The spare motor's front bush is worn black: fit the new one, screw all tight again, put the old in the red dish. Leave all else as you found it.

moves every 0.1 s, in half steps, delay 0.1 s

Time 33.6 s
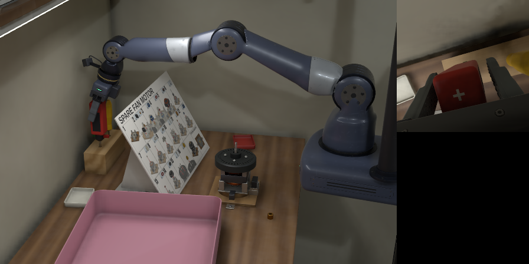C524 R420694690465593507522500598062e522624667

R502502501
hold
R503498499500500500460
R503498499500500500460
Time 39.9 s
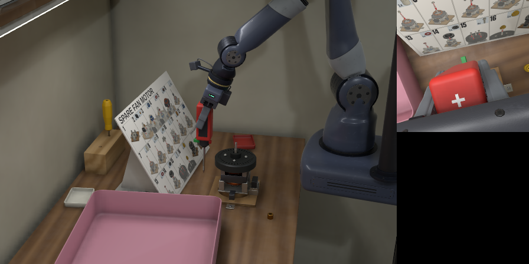C524 R501674652465593508522500598042e584563647

R506410501
R515430497
R531450494
R549474490
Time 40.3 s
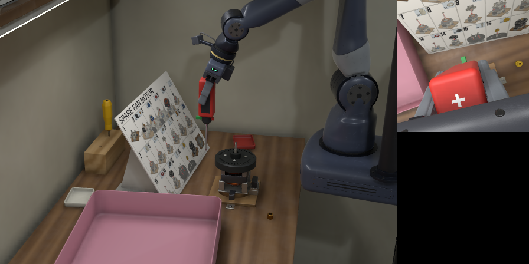C524 R506660651465593508522500598042e597561647

R563490488
R558500490
R543500491
R521500495
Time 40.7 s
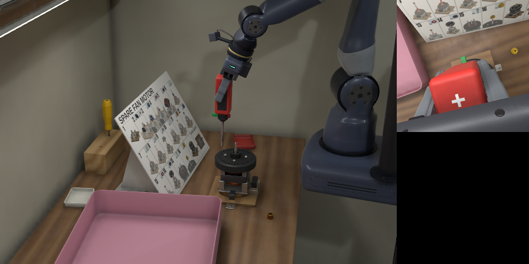C524 R516660648465593508522500598042e609561647

R507498499
hold
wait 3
R501498503
hold
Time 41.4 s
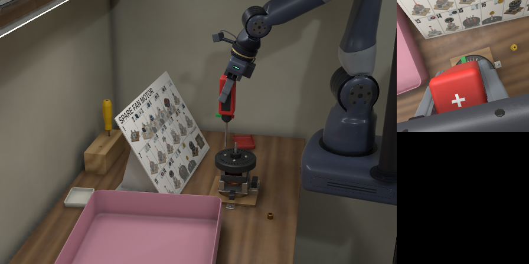C524 R517660649465593508522500598042e610561647

hold
hold
R502512501
R500524500
R500530500
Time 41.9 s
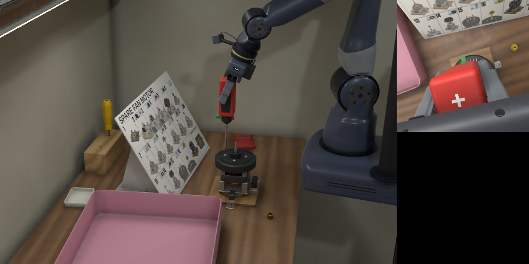C524 R517663649465593508522500598042e608561647

R502530501
R502518501
R502514501
hold
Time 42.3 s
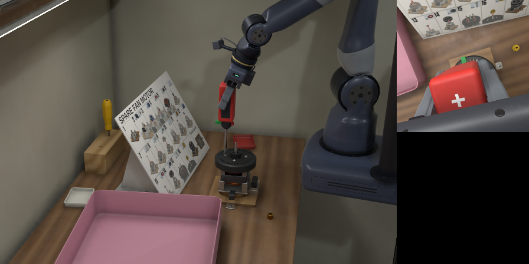C524 R516666648464593508522500598042e606560647

hold
hold
hold
hold
